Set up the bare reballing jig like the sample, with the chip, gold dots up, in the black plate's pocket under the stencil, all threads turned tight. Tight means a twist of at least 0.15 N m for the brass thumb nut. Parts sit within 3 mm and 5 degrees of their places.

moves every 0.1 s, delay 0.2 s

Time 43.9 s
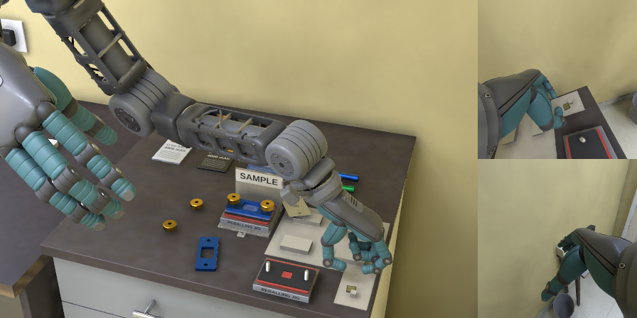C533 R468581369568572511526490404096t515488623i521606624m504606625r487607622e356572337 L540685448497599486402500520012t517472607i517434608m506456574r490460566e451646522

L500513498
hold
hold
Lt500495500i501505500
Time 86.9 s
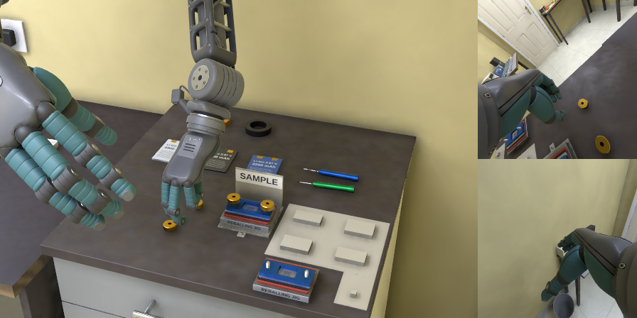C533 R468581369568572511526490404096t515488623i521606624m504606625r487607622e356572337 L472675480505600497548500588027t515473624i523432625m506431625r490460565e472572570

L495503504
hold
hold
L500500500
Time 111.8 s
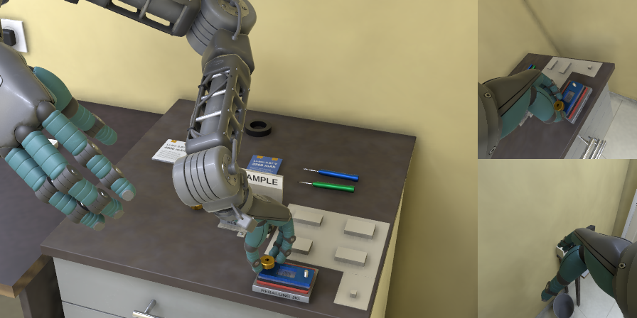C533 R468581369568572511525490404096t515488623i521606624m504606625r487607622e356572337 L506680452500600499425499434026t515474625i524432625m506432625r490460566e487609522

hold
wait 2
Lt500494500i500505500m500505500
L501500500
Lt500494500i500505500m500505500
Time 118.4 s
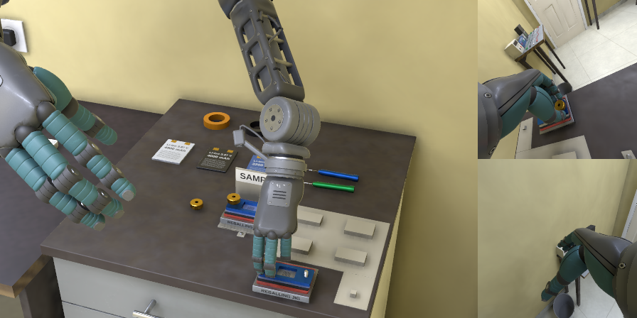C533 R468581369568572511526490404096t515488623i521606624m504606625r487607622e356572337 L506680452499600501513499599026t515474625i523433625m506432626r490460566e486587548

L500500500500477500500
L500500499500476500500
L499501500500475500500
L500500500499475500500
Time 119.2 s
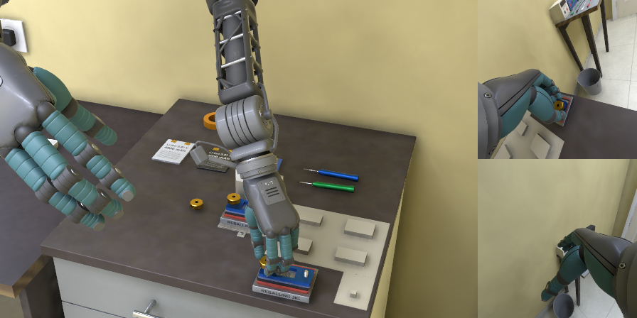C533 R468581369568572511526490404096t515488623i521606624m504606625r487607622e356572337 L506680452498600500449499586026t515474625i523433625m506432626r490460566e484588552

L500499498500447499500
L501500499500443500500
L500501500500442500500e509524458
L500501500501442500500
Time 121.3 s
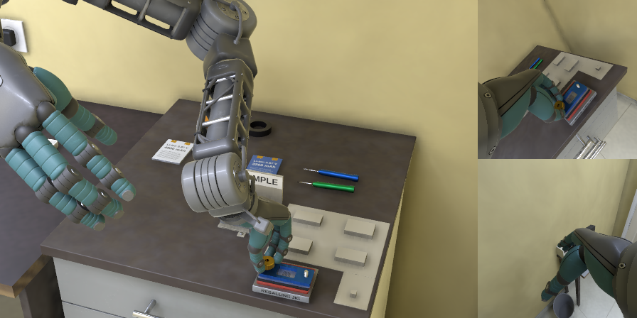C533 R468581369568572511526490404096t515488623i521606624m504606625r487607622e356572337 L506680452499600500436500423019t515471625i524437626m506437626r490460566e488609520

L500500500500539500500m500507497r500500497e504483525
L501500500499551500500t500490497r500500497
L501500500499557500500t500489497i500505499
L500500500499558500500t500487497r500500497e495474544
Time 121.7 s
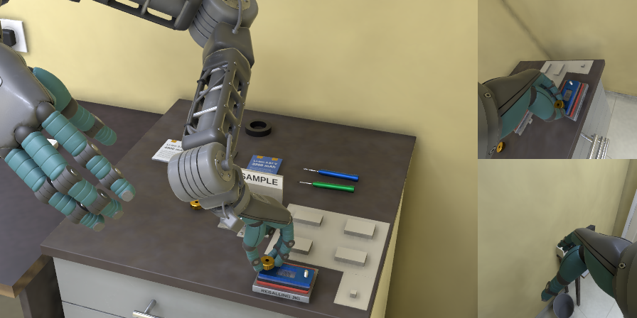C533 R468581369568572511526490404096t515488623i521606624m504606625r487607622e356572337 L506680452499600500411499455017t516469624i523437625m506437626r490460562e488606525

L500500499499558500500t500485496m500507498
L500500499499557500500t500485495i499505498r500499497
L500500499499553500500
L500500499499549501500m500507497r500499498e495480519
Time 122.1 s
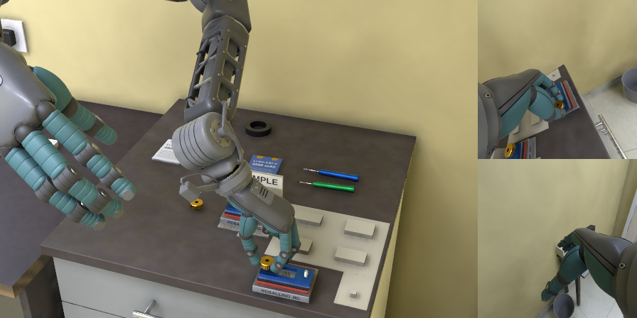C533 R468581369568572511526490404096t515488623i521606624m504606625r487607622e356572337 L506680452499600501403499524016t516469625i524438625m506438625r490460559e487596542

L500500499499542501500r500499499
L500500499499533500500
L500500499499527500500
L500500499500525500500t499485496r500499499
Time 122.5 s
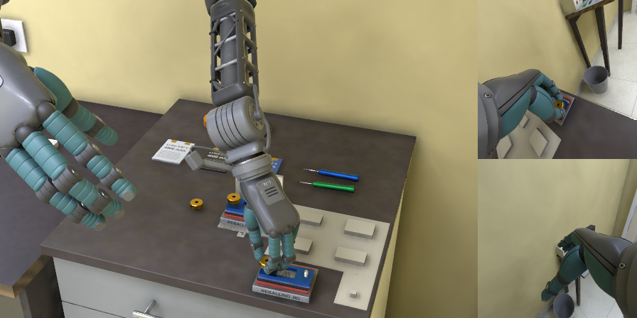C533 R468581369568572511526490404096t515488623i521606624m504606625r487607622e356572337 L506680452498600501446499584016t516469624i524438625m506438625r490458557e485588551

L500500499500524500500
L500500499500524500500e507489490
L500500499500523500500
L500500499500523500500
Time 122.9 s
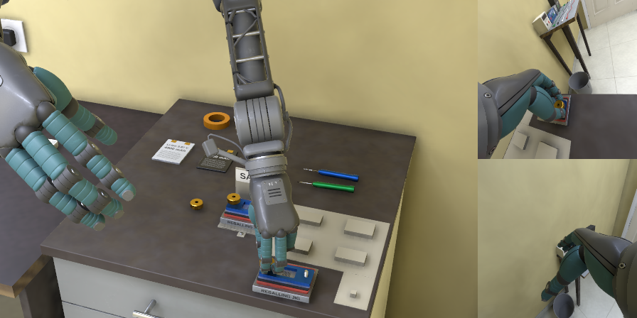C533 R468581369568572511526490404096t515488623i521606624m504606625r487607622e356572337 L506680452499600501477499597016t516469625i524438625m506438625r490457556e486585551

L500500499500523500500e501510495
L500500499500523501500e499516497
L500500499500529501500e500520493
L500500499500539501500e502524485
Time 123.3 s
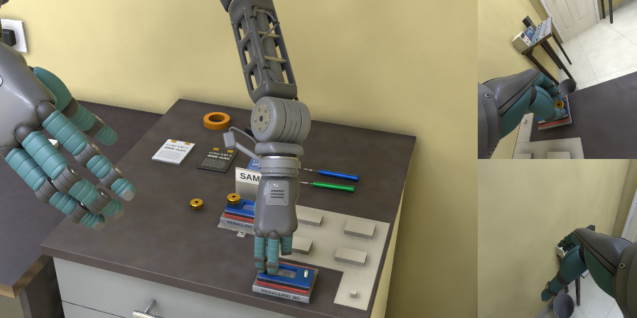C533 R468581369568572511526490404096t515488623i521606624m504606625r487607622e356572337 L506680452499600501509499600016t516469625i524438625m506438625r490457556e487584548

L500500499499547500500
L499500499499553500500t497485495m500506498
L499500499500557501500e513512453
L499500498501559501500
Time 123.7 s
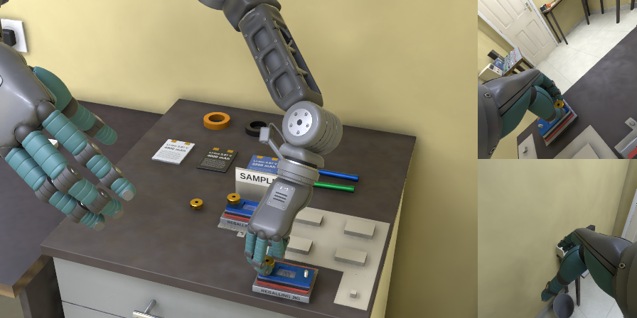C533 R468581369568572511526490404096t515488623i521606624m504606625r487607622e356572337 L506680452499600501553500585016t516469625i524438625m506438625r490457556e488592542

L499500498501559500500
L499500499501559500500e506504449
L499500499501559500500
L499500499501559500500e503494458
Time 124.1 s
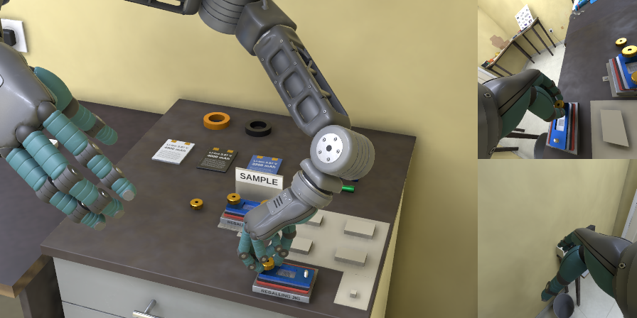C533 R468581369568572511526490404096t515488623i521606624m504606625r487607622e356572337 L506680452500600500599500511016t515468624i524437625m506438626r490457556e492596524

L499500500501555500500
L499500500501545500500
L499500500501532500500
L499500500501517500500
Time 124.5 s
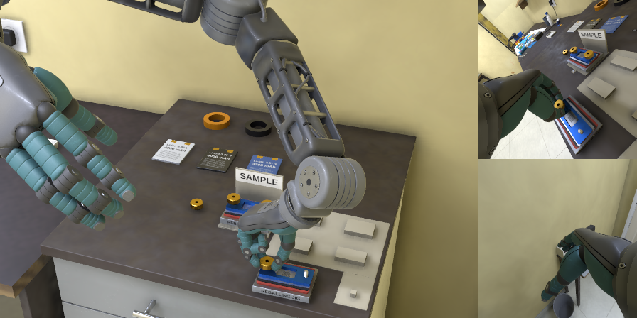C533 R468581369568572511526490404096t515488623i521606624m504606625r487607622e356573337 L506680452500600500578500437016t515468624i524437625m506437626r490457556e493595507

hold
hold
L499500501t499488496
L499499501501497500500t500495499i499503500m500503499
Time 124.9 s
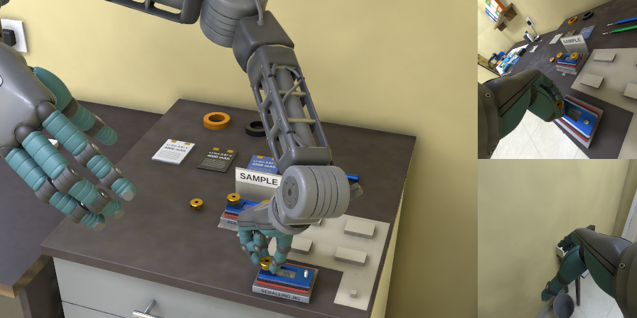C533 R468581369568572511526490404096t515488623i521606624m504606625r487607622e356572337 L506680452499600500563500422016t515468624i524437625m506437626r490457556e493594504

L499499501501488500500t500501500i500499500m500499500e500499503
L500500501500476500500t500502500i500497500m500497500
L500500501500461499500t500503500i500495500m500495500
L500500501500449499500e501503525
L500500501500443500500i500499500
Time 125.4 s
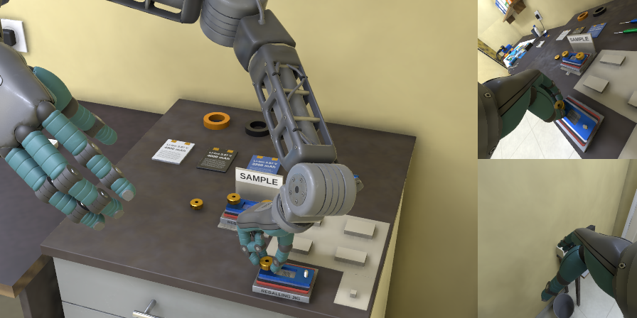C533 R468581369568572511526490404096t515488623i521606624m504606625r487607622e356572337 L506680452500600501575501434020t515471625i524436625m506436626r490457556e493595506

L501500500500442500500i500501500
L500501501500442500500t500501500i500501500r500502504e495498548
L500500500500442500500r500501505
L500500501500441500500r500501505
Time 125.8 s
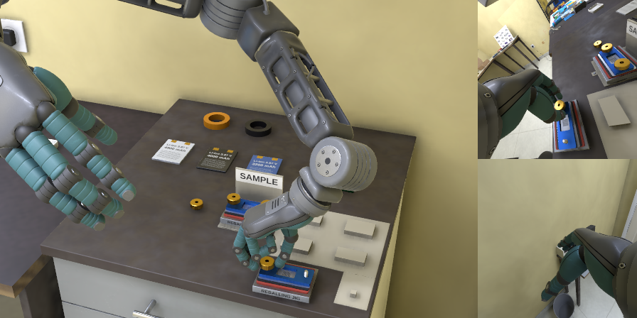C533 R468581369568572511526490404096t515488623i521606624m504606625r487607622e356572337 L506680452500600501600500503025t515473625i524433625m506432626r490457556e493596519

L500500501499442500500i500499500r500501506e488488549
L499500501499447500500r500501505
L500500500499452499500r500501504
L499500499500459499500e493484523
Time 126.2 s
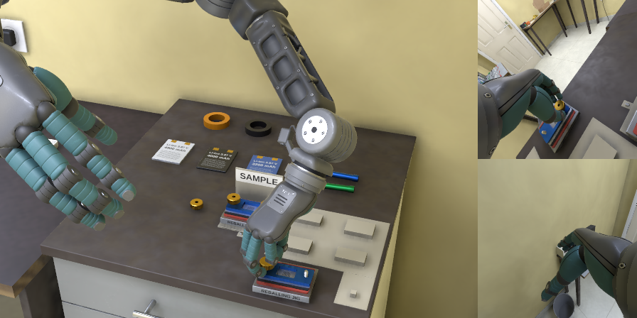C533 R468581369568572511526490404096t515488623i521606624m504606625r487607622e356572337 L506680452499600502566499575026t515473625i524433625m506432626r490459562e489593538

L499499499499467500500r500500501
L500499499499473500500
L500500501500476500500
L499500500500477500500e499493504
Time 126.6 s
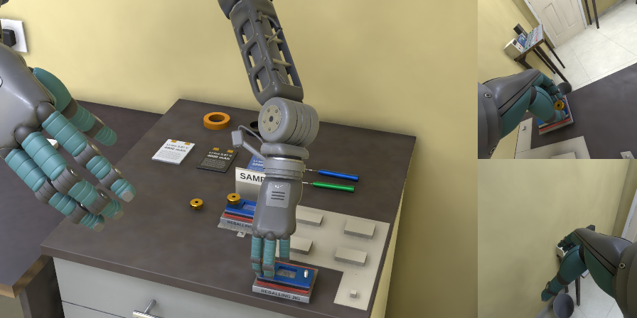C533 R468581369568572511526490404096t515488623i521606624m504606625r487607622e356572337 L506680452499600501517499598026t515473625i524433625m506432626r490460565e487587548

L500500500500476500500
L500500499500476500500
L499500500500475500500
L500500500500475500500
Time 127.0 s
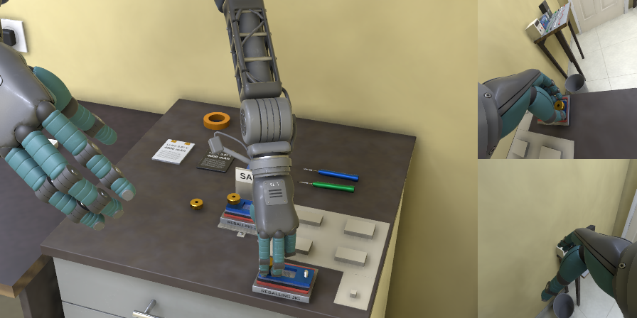C533 R468581369568572511526490404096t515488623i521606624m504606625r487607622e356572337 L506680452499600501483499599026t515473625i524432625m506432626r490460566e486585550

L501500500500474500500
L501500499500468500500
L500500499500459500500e503513490
L500499498500451499500
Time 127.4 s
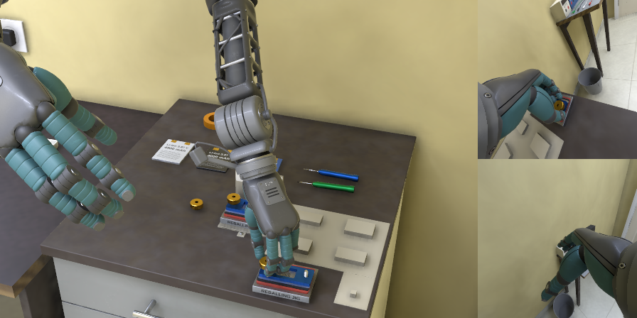C533 R468581369568572511526490404096t515488623i521606624m504606625r487607622e356572337 L506680452498600501447499585026t515473625i524432625m506432626r490460566e484588552

L501499498500446499500
L500500499500443500500e510522462
L500500500500442500500
L501500500501441500500
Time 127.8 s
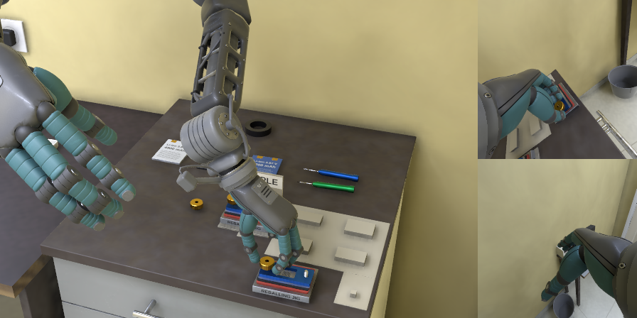C533 R468581369568572511526490404096t515488623i521606624m504606625r487607622e356572337 L506680452499600500407499536026t515473625i524432625m506432626r490460566e486595545

L500501500501441500500
L499501500502447500500e500521459
L499501500502458501500
L500500501501472501500
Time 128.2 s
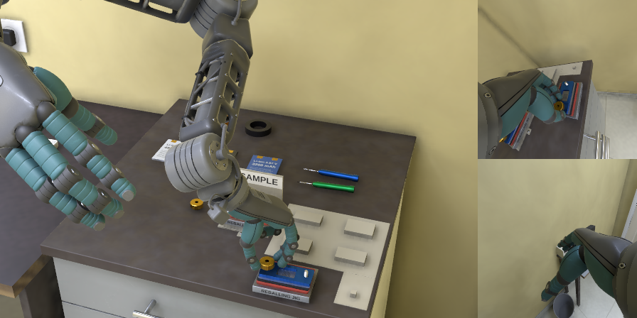C533 R468581369568572511526490404096t515488623i521606624m504606625r487607622e356572337 L506680452500600499410499456026t515473625i524432625m506432626r490460566e488605528

L499500501501486500500
hold
hold
hold
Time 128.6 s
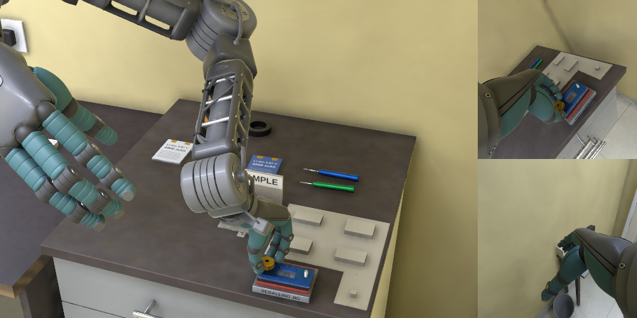C533 R468581369568572511526490404096t515488623i521606624m504606625r487607622e356572337 L506680452500600500438500422026t515473625i524432625m506432626r490460566e487610519

hold
hold
L501500500t500494500i500505500m500506499
L501500500499501501500
Li500505500m500506500
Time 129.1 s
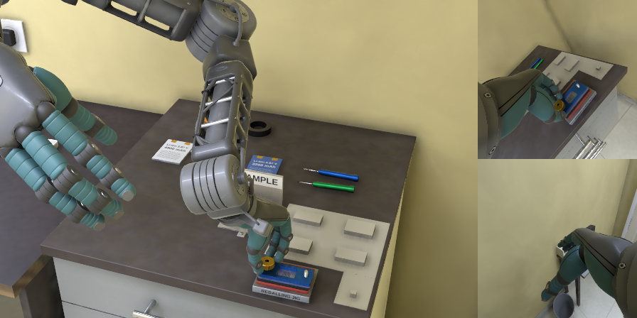C533 R468581369568572511526490404096t515488623i521606624m504606625r487607622e356572337 L506680452500600500438500422026t515473625i524433625m506432626r490460566e487610519

L500500501500501500500t500500499i500505500m500500499
L500501500500502500500i500505500m500500499
L500501500500504500500t501493499i500501500m500503499
L500500500500513500500t501488498i499502499m500506499r500500498
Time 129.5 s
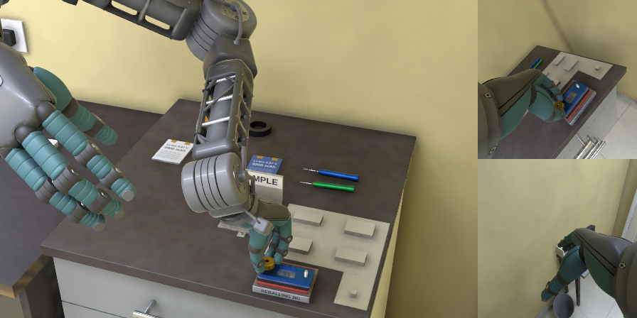C533 R468581369568572511526490404096t515488623i521606624m504606625r487607622e356572337 L506680452499600500437500423019t515471625i524438626m506436625r490460566e487609520

L500500500500524500500t501486497i499503498r500500497
L500501500500539500500i499505498m500507498e503484525
L500501500499551500500r500500497
L500500500499557500500t500487496r500500497
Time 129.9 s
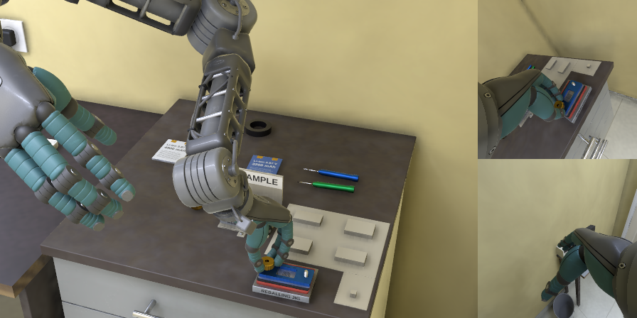C533 R468581369568572511526490404096t515488623i521606624m504606625r487607622e356572337 L506680452499600500420499440017t516469625i524438625m506437626r490459564e488608523

L500500500499557500500t500485495i499505498m500507497e496474544
L500500500499558500500t500484495i499506498m500507497r500500497
L501500500499557500500t500484495m500508497
L501500500499553500500r500499497
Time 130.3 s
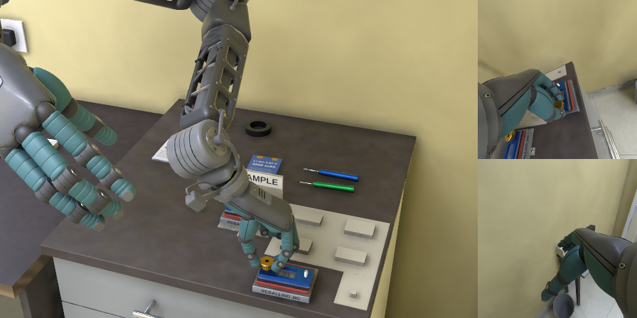C533 R468581369568572511526490404096t515488623i521606624m504606625r487607622e356572337 L506680452499600500401499515016t516469625i524439625m506437625r490459560e488599538

L500500500499549500500e495479519
L501500500499542501500
L501500500499533501500r500499499
L500501499499527500500
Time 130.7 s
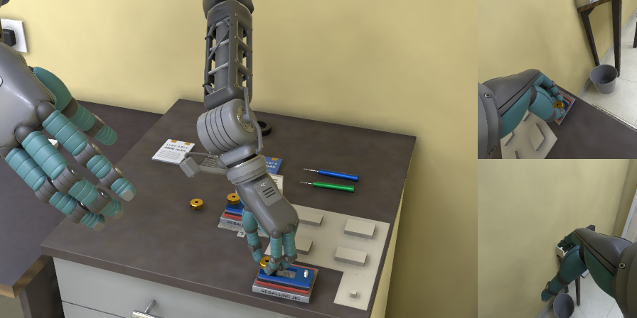C533 R468581369568572511526490404096t515488623i521606624m504606625r487607622e356572337 L506680452499600501436499577016t516469625i524439625m506438625r490459557e485590550

L500500499500525500500
L500500499500524500500
L501500499500524500500
L501500499500523500500
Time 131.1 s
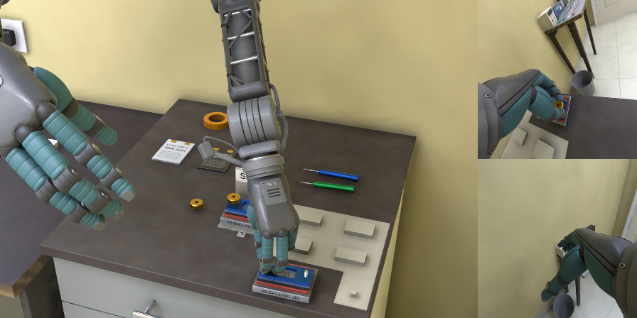C533 R468581369568572511526490404096t515488623i521606624m504606625r487607622e356572337 L506680452498600501470499595016t516469625i524439625m506438625r490458557e485585551

L501501499500523500500t499484495r500499499
L501501499500523500500
L500500499500523500500e500512496
L500500499500529500500e500521492
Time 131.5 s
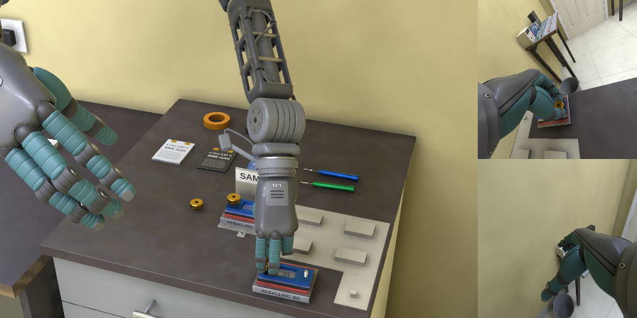C533 R468581369568572511526490404096t515488623i521606624m504606625r487607622e356572337 L506680452499600501498499600016t516469625i524439625m506438625r490458556e487584548

L500500499500539501500
L500500499499547501500t497484495m500506498
L500500499499553500500
L500501499500557500500
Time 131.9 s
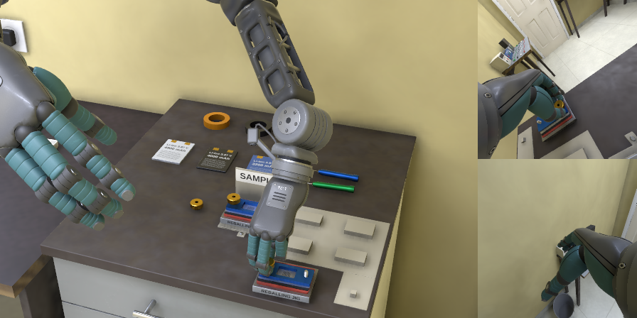C533 R468581369568572511526490404096t515488623i521606624m504606625r487607622e356572337 L506680452499600501546500589016t516469625i524439625m506438625r490457556e488590545

L500500499501559500500
L500500499501559500500
L500500499501559500500e506504449
L499500499501559500500
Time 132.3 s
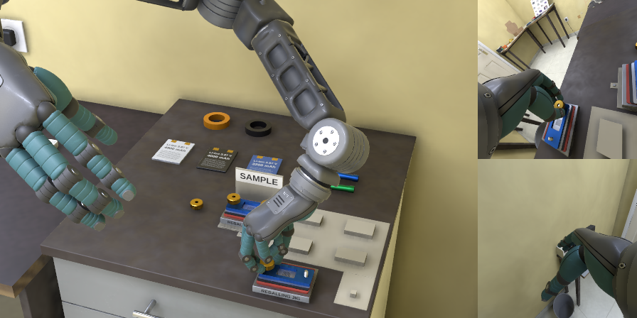C533 R468581369568572511526490404096t515488623i521606624m504606625r487607622e356572337 L506680452500600500595500530016t515469624i524439625m507438626r490457556e491596529

L499500499501559500500e503493458
L499500499501555500500
L500500499501545500500
L499500499501532500500
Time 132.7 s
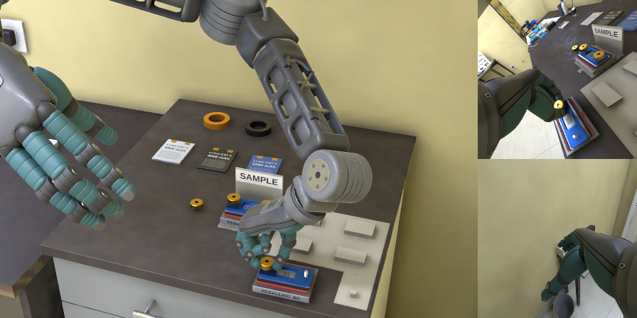C533 R468581369568572511526490404096t515488623i521606624m504606625r487607622e356572337 L506680452500600499587500451016t515469624i524438625m507437626r490457556e493596511

L499500499501517499500
hold
hold
L499500500t499490497i499504499m499505498
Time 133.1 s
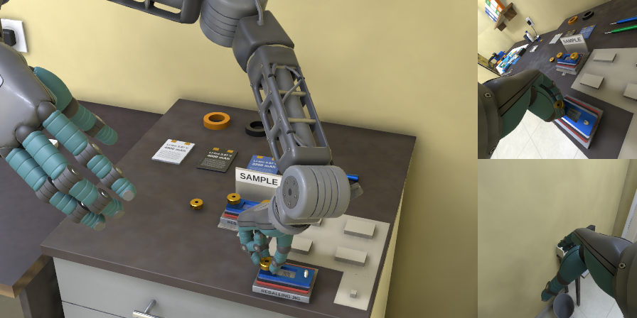C533 R468581369568572511526490404096t515488623i521606624m504606625r487607622e356572337 L506680452500600500563500422016t515468624i524438625m507437626r490457556e493594504

L499500500500497500500t500498500i500501500m500501500
L500500500500488500500t500502500i500498500m500498500e501498502
L499500500501476500500t500503500i500496500m501496500
L500498500501461500500t500504500i500495500m500495500
L500496501500449500500t500503500
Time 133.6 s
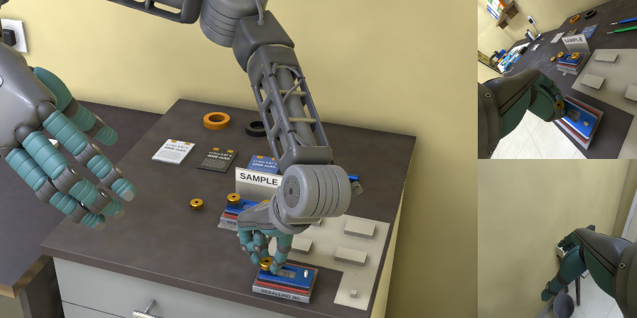C533 R468581369568572511526490404096t515488623i521606624m504606625r487607622e356572337 L506680452500600500568500426018t515470625i525437625m507436626r490457556e493594505

L501495502500443500500i500499500m500498500r500501502e500500537
L500495502500441500500r500501505e499495544
L500495500500441500500i499500500m500501500r500503507
L500495500500442500500r500502507
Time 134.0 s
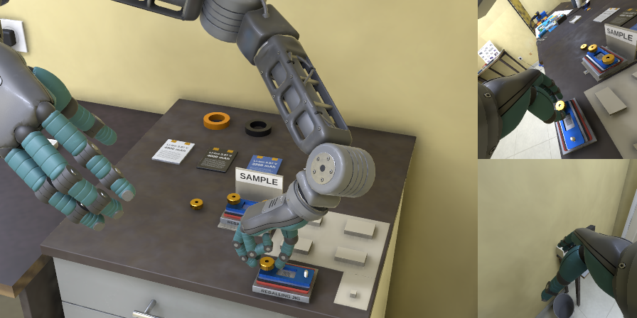C533 R468581369568572511526490404096t515488623i521606624m504606625r487607622e356572337 L506679452500600501598500483026t515473625i525433625m507432626r490457556e493595515

L500496501500442500500m499501499r500501505
L499499501500443500500r500500503e487488549
L499500501499447500500r500500502
L500500500499452499500
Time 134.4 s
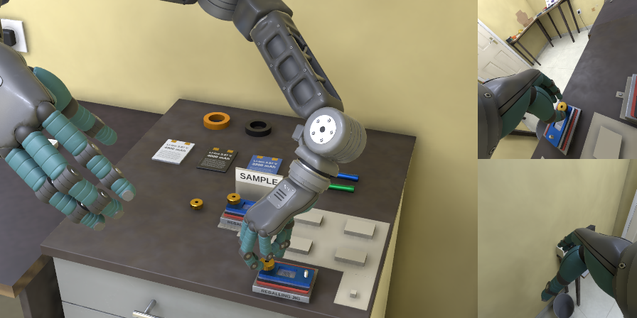C533 R468581369568572511526490404096t515488623i521606624m504606625r487607622e356572337 L506677452499600502580500561026t514474625i524433625m507432626r490460564e491593534

L500500500500458499500e492484524
L499499500499465500500
L499499500499471500500
L499501500500473501500
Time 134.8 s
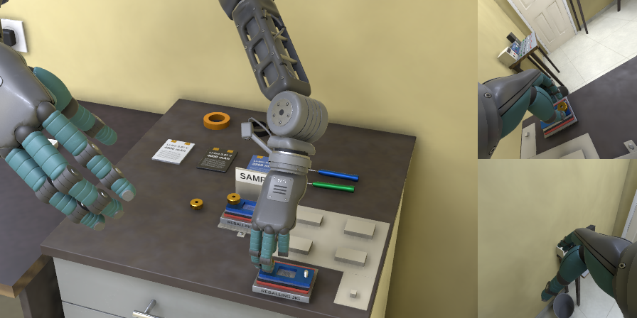C533 R468581369568572511526490404096t515488623i521606624m504606625r487607622e356572337 L506677452499600501529499596026t514474625i524433625m506433625r490460566e486587548

L499500499500474501500
L499500499500474500500e495505507
L500500500500473500500
L500501501500473500500
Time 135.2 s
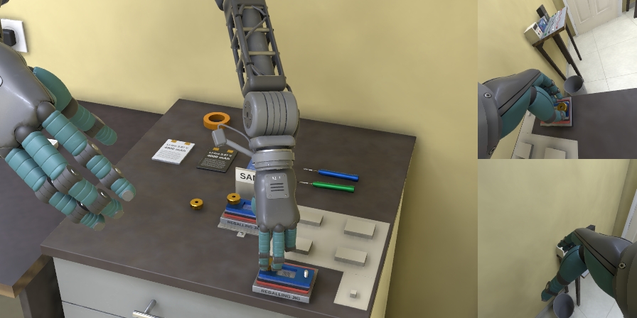C533 R468581369568572511526490404096t515488623i521606624m504606625r487607622e356572337 L506677452498600501488499599026t514474625i524433625m506433625r490460566e485585552

L501500500500473499500
L501500499500468499500
L500499499500461500500
L500499499500454500500
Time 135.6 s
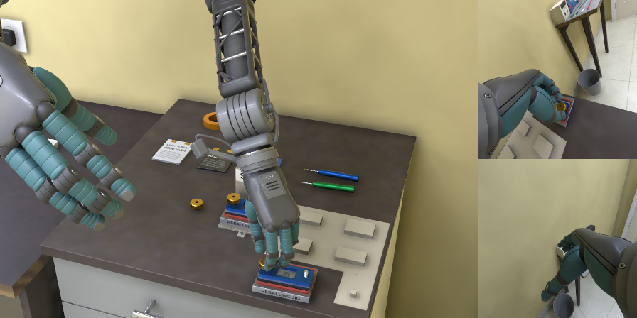C533 R468581369568572511526490404096t515488623i521606624m504606625r487607622e356572337 L506677452498600500449499586026t514474625i524433625m506433625r490460566e483588553

L501499499500448500500e509519473
L501500498500444499500
L501500499501442499500
L499501500501444500500e507525456
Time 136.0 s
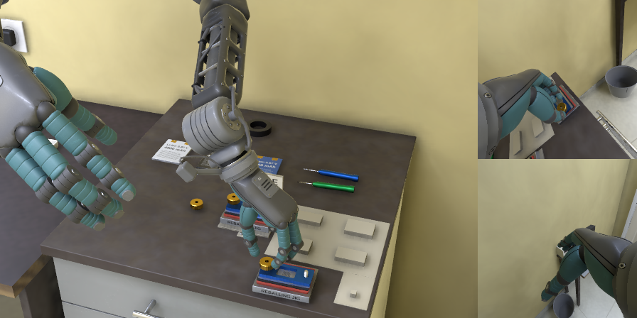C533 R468581369568572511526490404096t515488623i521606624m504606625r487607622e356572337 L506677452498600500408498540026t514474625i524433625m506433625r490460566e485595547

L499500500501454500500
L500500500501467500500
L500501500501482501500
hold
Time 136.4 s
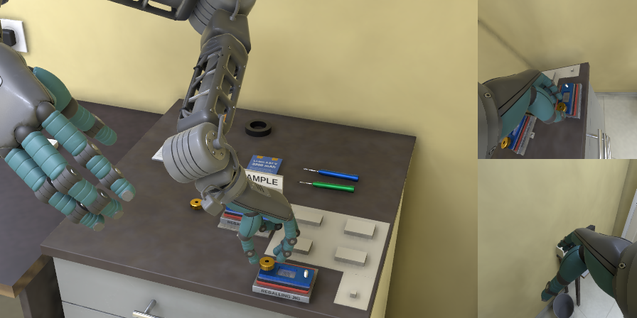C533 R468581369568572511526490404096t515488623i521606624m504606625r487607622e356572337 L506677452500600499406499467026t514474625i524433625m506433625r490460566e488604531

hold
hold
hold
L499500501t501494500i500505500m500506500
